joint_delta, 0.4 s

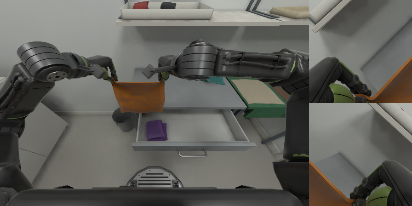R joints 102 35 -82 127 52 -83 79, 457 -33 1014, 31 9 -95, 91 26 32, 0, tips 13 40 125, 24 49 125, 6 52 126, -10 43 56, -22 42 51. L joints 64 52 -37 132 55 -89 46, 459 174 1011, 30 -9 -95, -91 27 -31, 0, tips 14 -39 125, 24 -48 125, 6 -51 126, -10 -43 56, -22 -42 51. Torso joints 315. Base. Head 0 50. Camera 99 0 1280, 64 0 -77, 0 -100 0

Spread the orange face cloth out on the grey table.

R462491475486445520506500t504518494i498493497m499491496r500500500l500500500 L451512486490456545487501t503481493i497508497m499509495r500500500l500500500 B500500500
